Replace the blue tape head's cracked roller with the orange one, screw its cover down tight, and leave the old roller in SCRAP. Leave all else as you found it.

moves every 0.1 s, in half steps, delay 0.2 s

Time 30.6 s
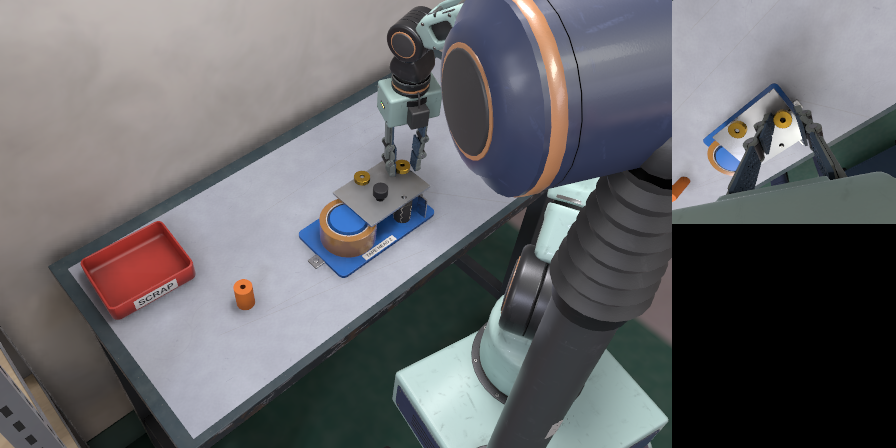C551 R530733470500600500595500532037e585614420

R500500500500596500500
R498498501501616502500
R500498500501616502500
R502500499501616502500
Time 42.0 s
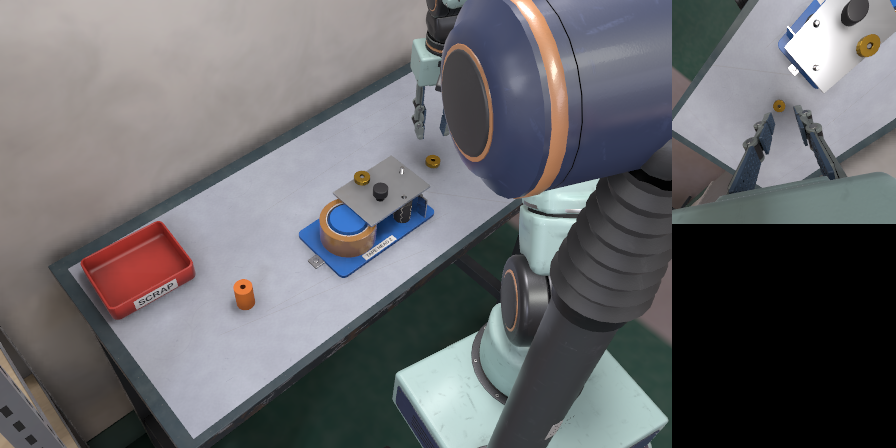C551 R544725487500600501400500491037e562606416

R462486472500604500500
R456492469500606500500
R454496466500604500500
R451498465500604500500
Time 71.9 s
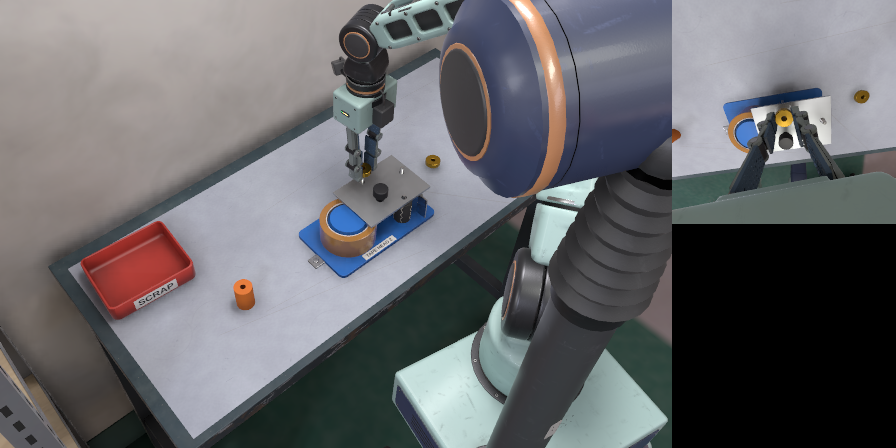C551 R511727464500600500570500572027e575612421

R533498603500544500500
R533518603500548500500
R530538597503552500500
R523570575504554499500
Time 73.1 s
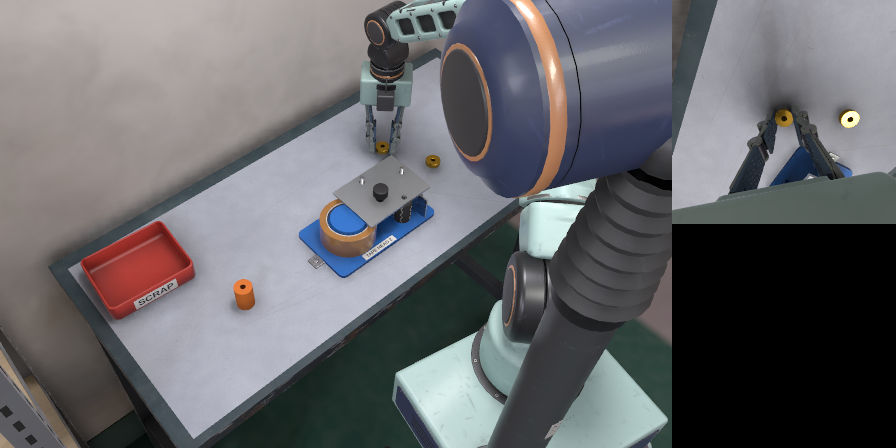C551 R522750500500600500600500493027e568636437

R500506500499500498517
hold
R502504499500500500500
hold
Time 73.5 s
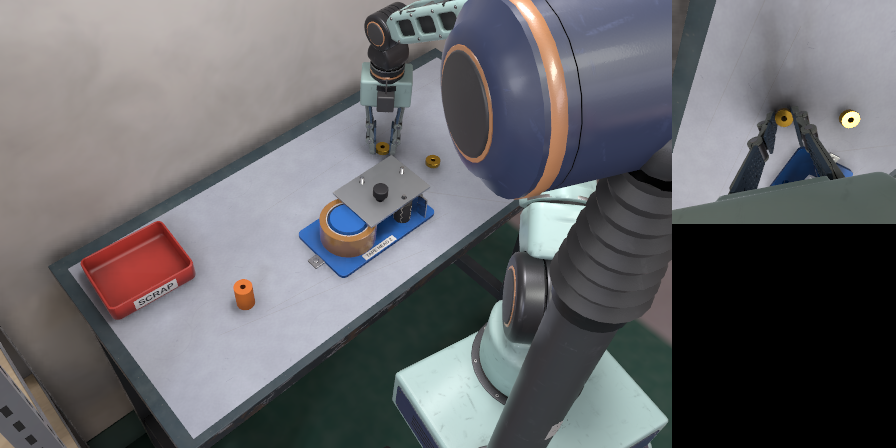C551 R522750500500600500600500493029e568636438

hold
hold
hold
hold
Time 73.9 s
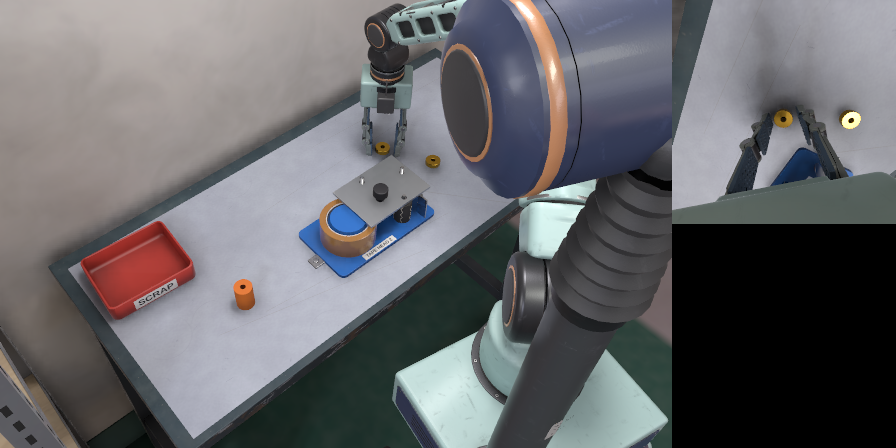C551 R523751500500600500600500493044e568636438

R498480501
R500454500500502500500
R500426497500506500500
R500408490500508500500
R496400473500510500500
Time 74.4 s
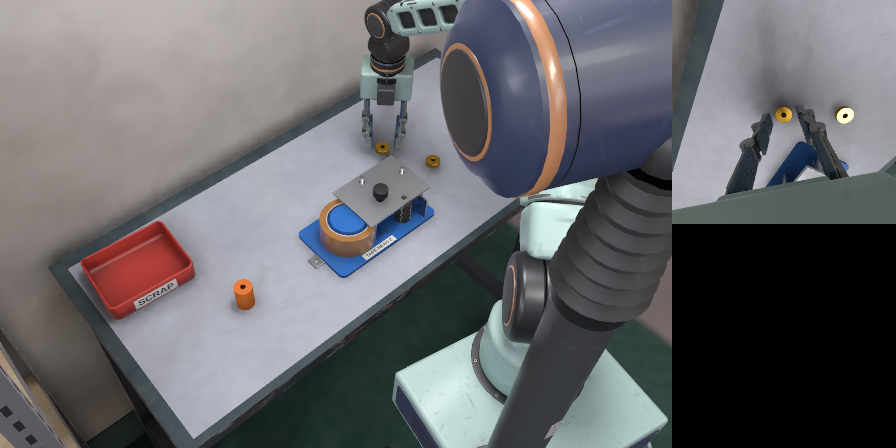C551 R523744500500600500600500492044e569633436

R496414449500512500500
R496440423500512500500e516430448
R494468401497512500500
R492488393497512500500
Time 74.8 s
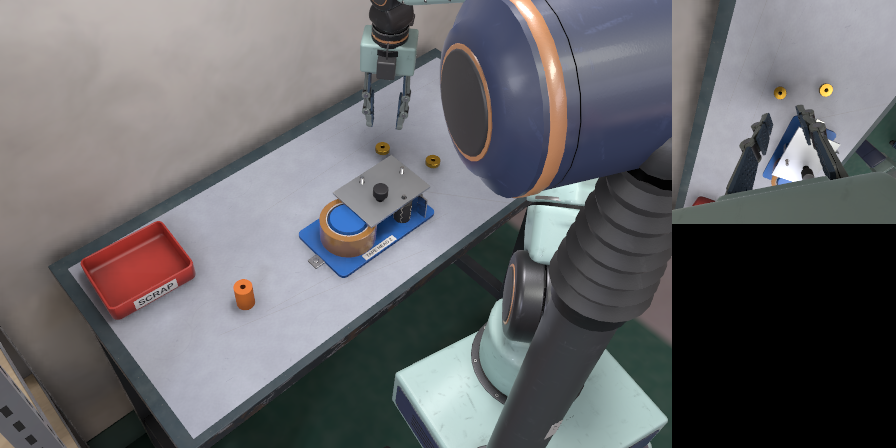C551 R522724492500600501599500483044e570619428

R492498390497510500500
R491502391497508500500
R491502398498508501500
R496508426500508500500
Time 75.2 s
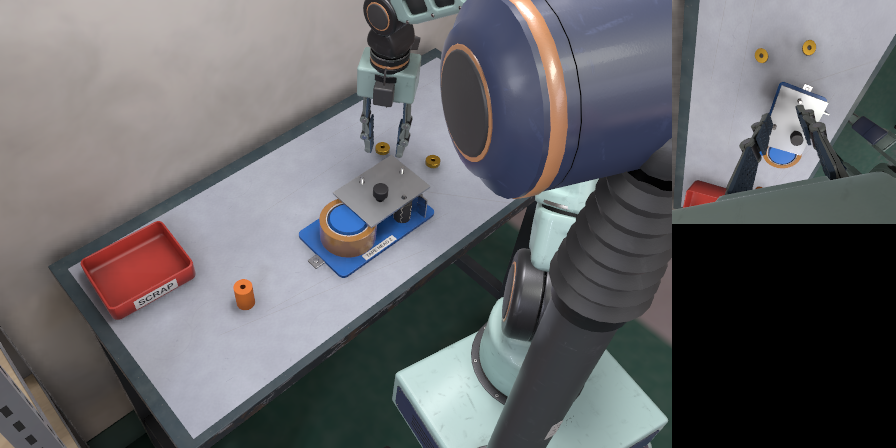C551 R520721468500600501597500476044e572605415

R497514453497506500500
R498514478497502500500
R499508496
R500504500
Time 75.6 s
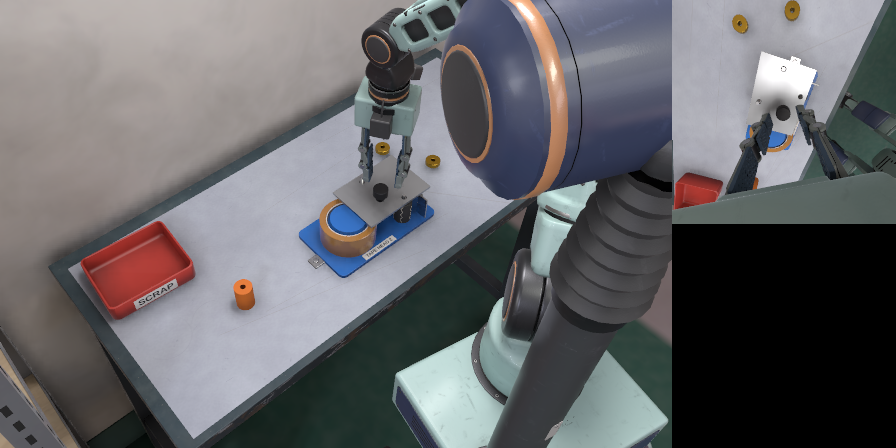C551 R520723454500600500596500471044e570598406

hold
hold
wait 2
R497518500
R496534498500502500500
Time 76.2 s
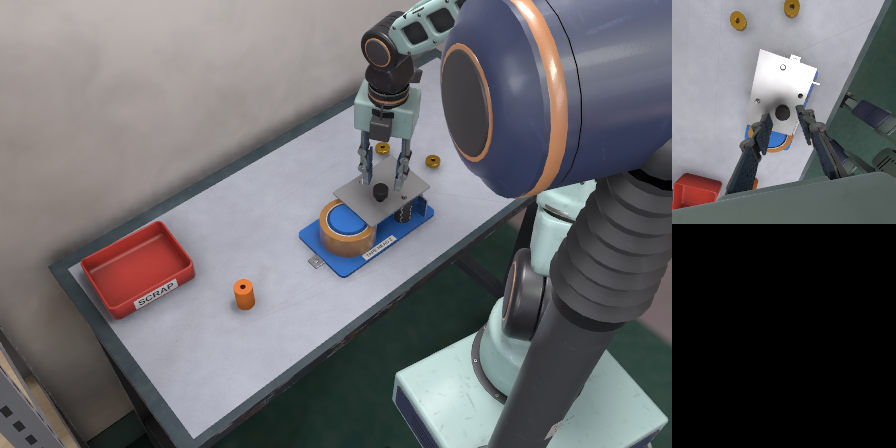C551 R519724453500600500596500471044e570598406

R497540500
R498534501
R500522500
hold
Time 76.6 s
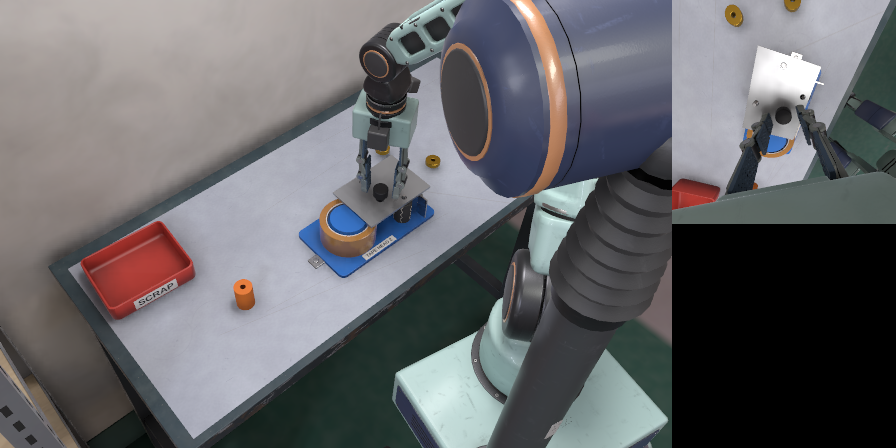C551 R519730453500600500595500470044e569601410

hold
R500500500500500500474
R500500500
hold
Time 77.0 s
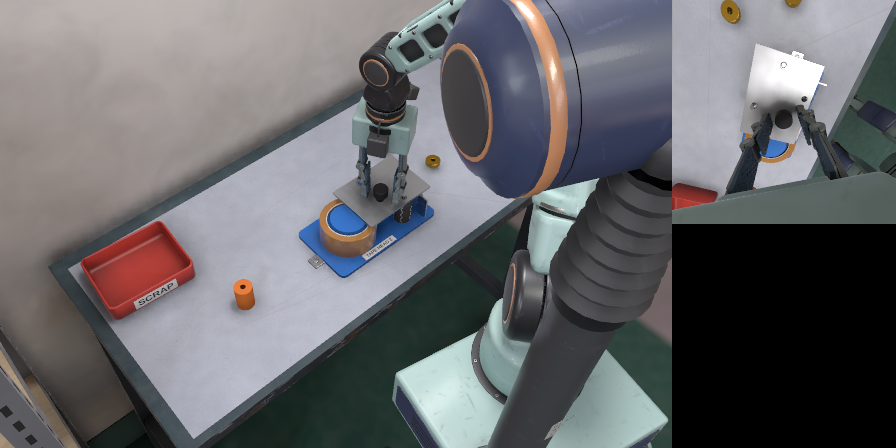C551 R519732453500600500595500470044e568602411

hold
hold
hold
hold
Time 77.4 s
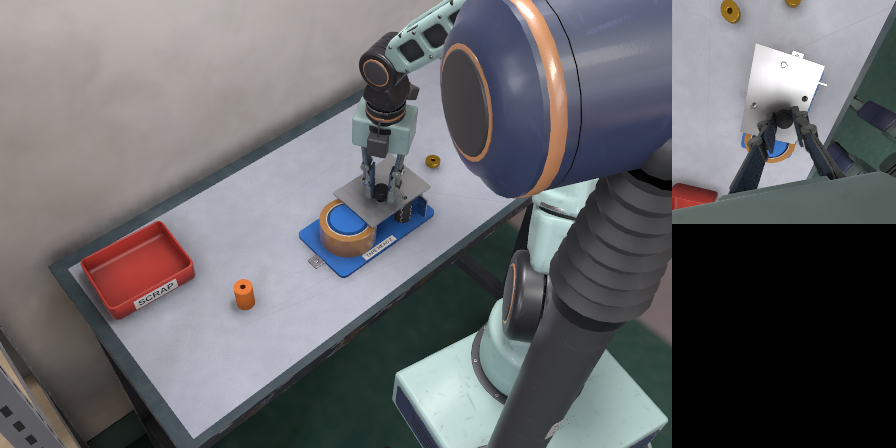C551 R519732453500600500595500470027e568602411

hold
R500482500
R500466500
R498452501
R492450506
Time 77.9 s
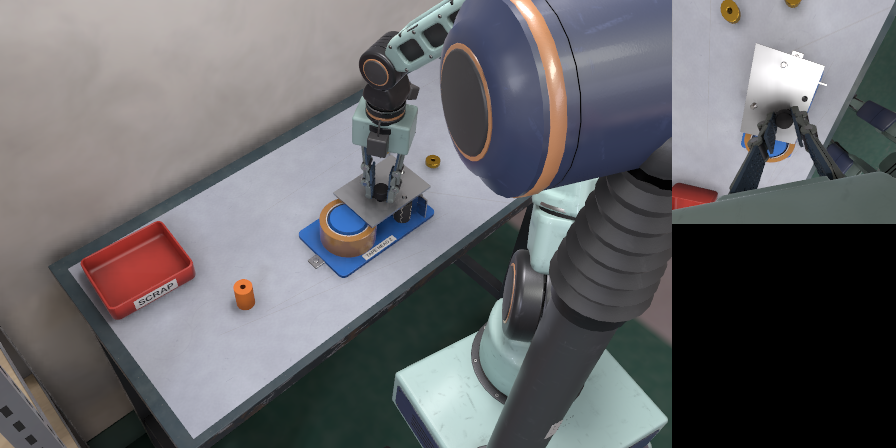C551 R519731453500600500595500470026e569601410

R467458530
R441476551
R424492568
R424504571
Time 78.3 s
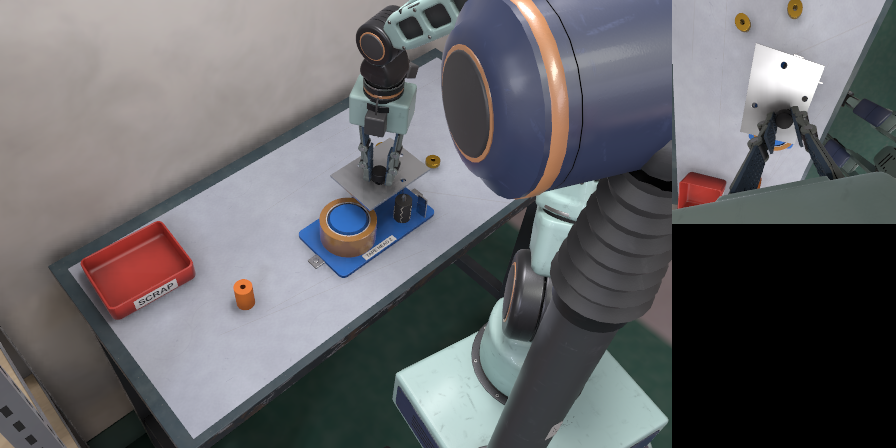C551 R516721456500600500595500470026e569599407

R427526565
R436554555504498502500
R456578538
R478592521
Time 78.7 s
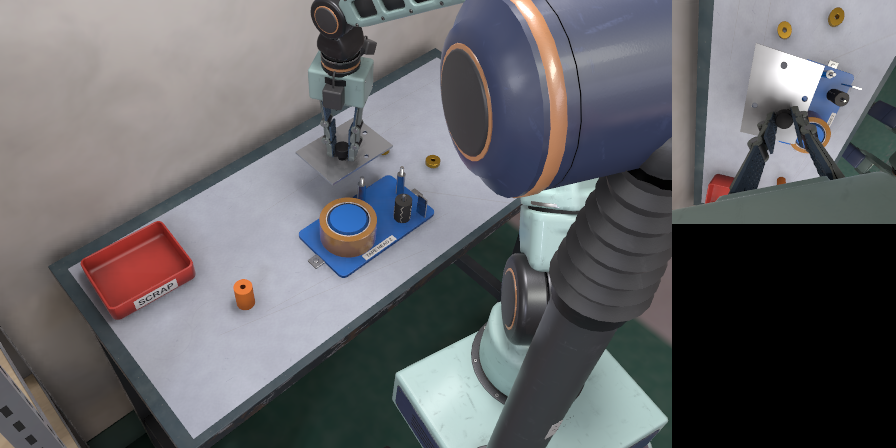C551 R500723470501600499595499470026e559611421

R494584508501500502500
R498564501
R502542499
R502526499
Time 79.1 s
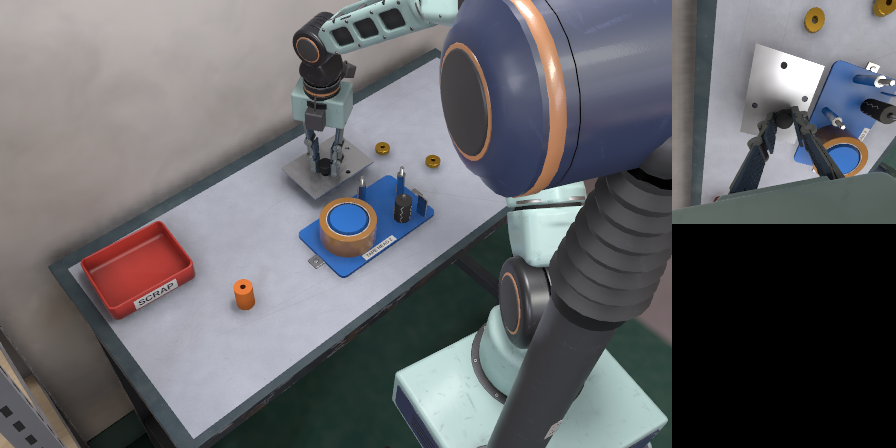C551 R493741476500600499596499471026e552623430

hold
R500502500
hold
hold
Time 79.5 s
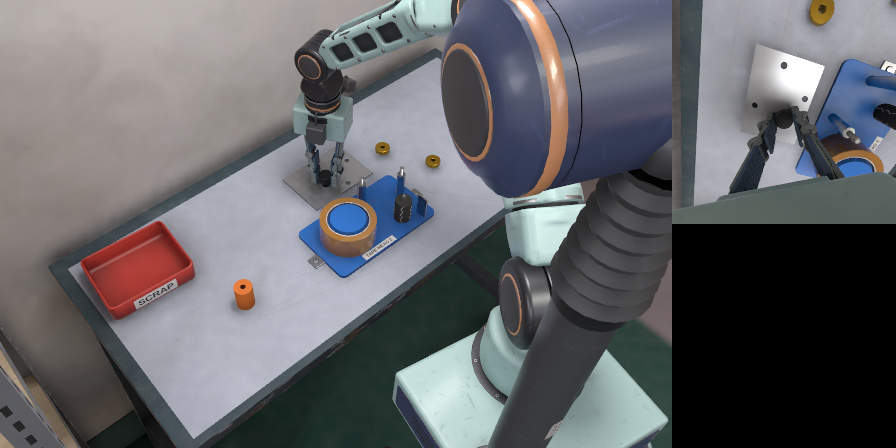C551 R493748476500600500596499471026e551626432

R500504500501500502517
hold
hold
hold
R502498499
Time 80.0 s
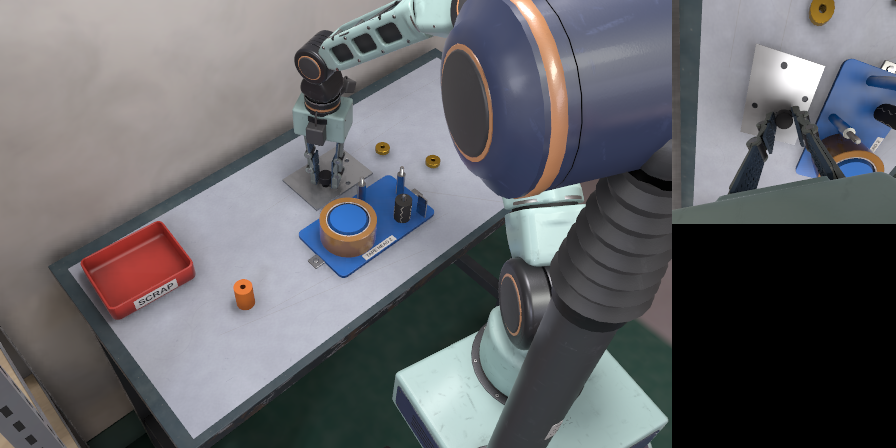C551 R493748476500600500596500471033e551626432

hold
hold
hold
R500482500e509494498
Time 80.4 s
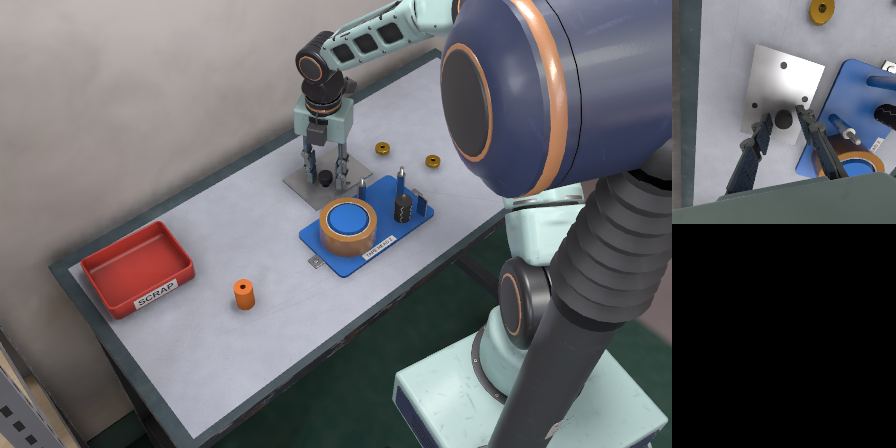C551 R494748475500600500596500471043e551626431

R500460500
R502438499500504500500
R506422495500510500503
R524414485500518500500
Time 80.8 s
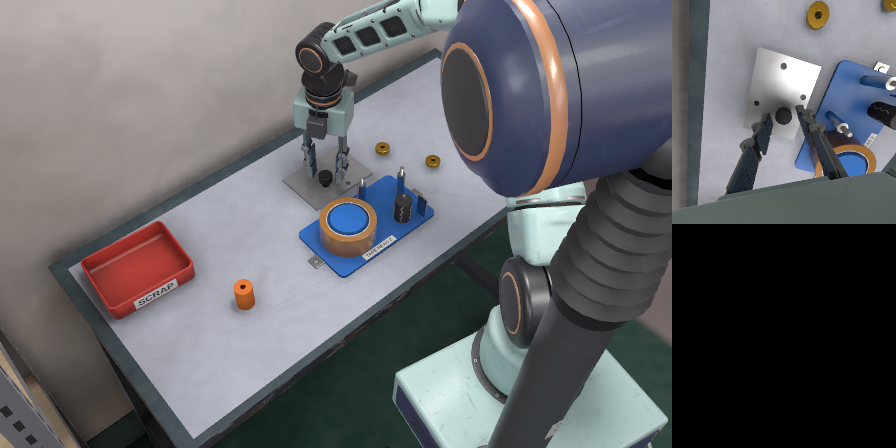C551 R494744476500600500596500471043e552624431

R544418474500522500500
R565442459499524498500
R583470450497524500500
R590490446497520500500
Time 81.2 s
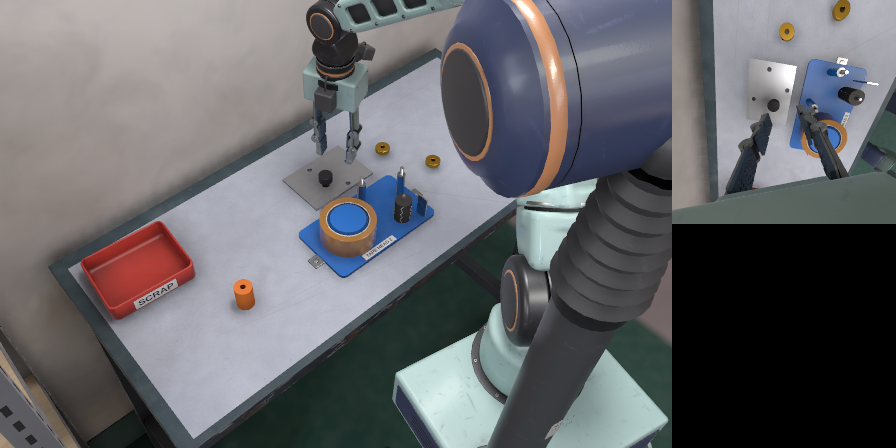C551 R501724471500600501590501457046e558612422

R595500445499520498500
R588510446499520498500
R580520452497520500500
R551530471498516501500
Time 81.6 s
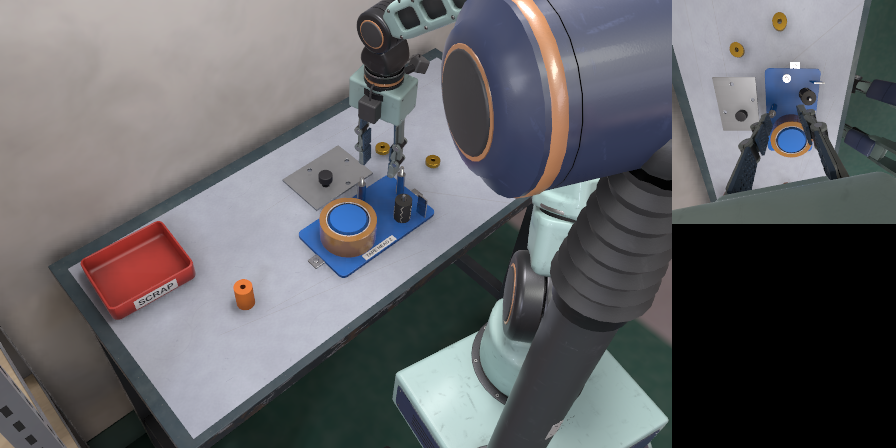C551 R521722460500600501582501443046e567600408

R521536488499510498500
R505528496
R500514500
hold
